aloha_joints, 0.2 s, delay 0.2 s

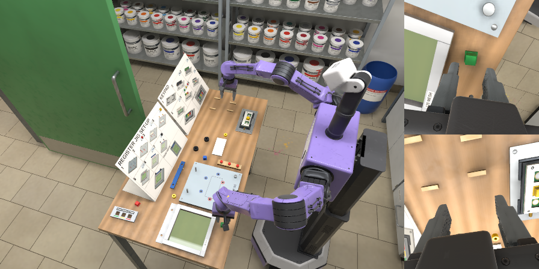R joints 125 -9 -25 69 50 -74 82, 612 -317 133, 0 0 -100, -99 -10 0, 62. L joints 165 45 -13 126 -49 -51 -37, 378 377 71, 0 0 -100, -97 -26 0, 35. Torso joints 790. Base. Camera 214 865 1321, 28 -56 -78, -92 -40 -4
[2.883, 0.781, -0.220, 2.203, -0.858, -0.882, -0.639, 0.37, 2.187, -0.158, -0.441, 1.212, 0.870, -1.296, 1.439, 0.66, 0.790, 0.000, 0.000, 0.000]

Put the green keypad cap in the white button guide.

[2.762, 0.774, -0.203, 2.178, -0.929, -0.779, -0.571, 0.37, 2.188, -0.158, -0.441, 1.214, 0.870, -1.296, 1.438, 0.66, 0.790, 0.000, 0.000, 0.000]
